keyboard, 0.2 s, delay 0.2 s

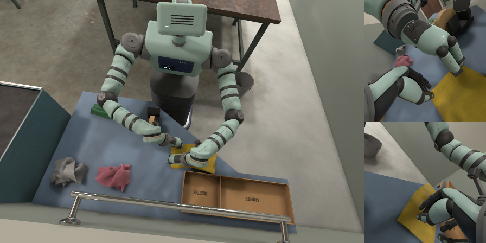R 60 821 255, 9 100 -3, 100 -9 -3, 6, tips 12 30 105, 18 49 106, 4 49 105. L 61 822 176, 9 100 2, 100 -9 -3, 7, tips 13 -30 104, 18 -49 105, 3 -49 105. Base. Camera 875, 10 90 43, 99 -11 0

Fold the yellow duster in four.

R> a2 f3 j1 z13 thumb 0 -2 0 index 0 2 0 middle 0 1 0 L> a2 f3 k1 j1 z12 thumb 0 1 0 index 0 -2 0 middle 0 -2 0
